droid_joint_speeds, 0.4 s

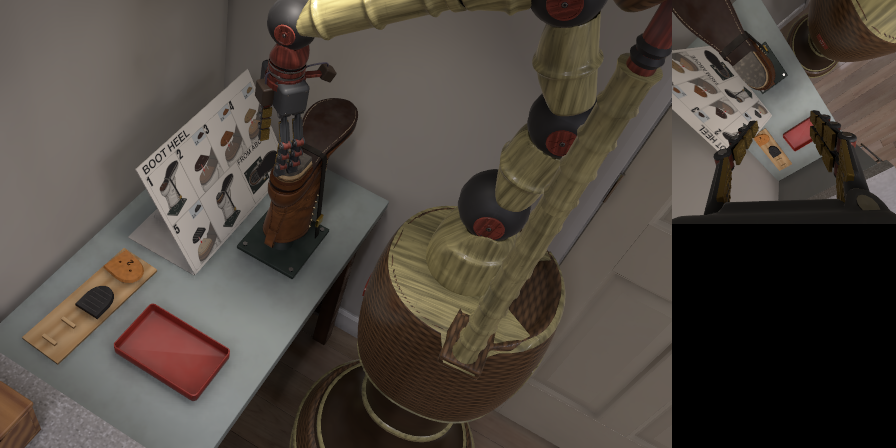R joints -6 -10 22 112 2 56 -47, 444 52 435, 0 3 -100, -78 62 2, 84. Torso joints 246. Camera 101 928 1372, 14 -63 -76, -90 -39 16

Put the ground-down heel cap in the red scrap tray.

[0.56, 0.06, 0.08, 0.01, 0.00, -0.16, -1.67, 0.36, 0.000]
